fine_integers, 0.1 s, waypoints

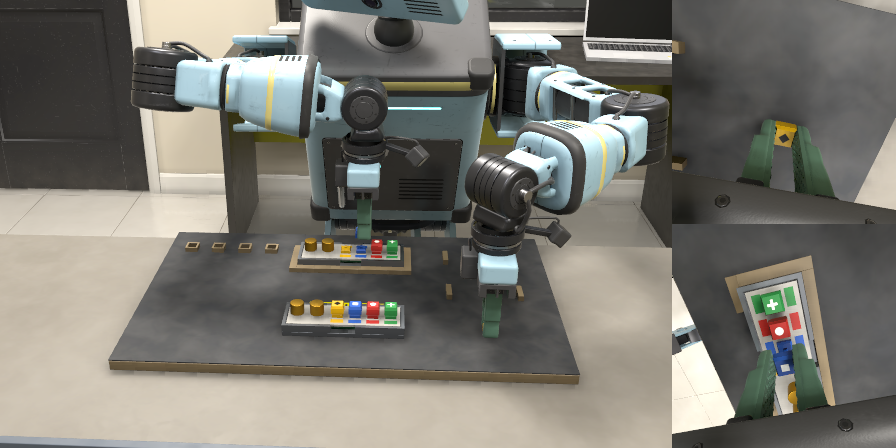R 402 -43 77, -1 0 -100, 100 -1 -1, 17. L 606 139 31, 0 0 -100, 100 -4 0, 17. Base. Camera 1578 -5 644, -90 -6 -43, -6 100 -1
40240,-4264,7685,-22301,-22065,54,1717,60589,13888,3111,-22599,-21805,3,1725,0,0,0

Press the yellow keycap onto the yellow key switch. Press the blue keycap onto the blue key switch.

40247,-4265,6690,-22114,-22256,-39,921,60571,13835,3166,-22604,-21807,3,941,3,-33,1
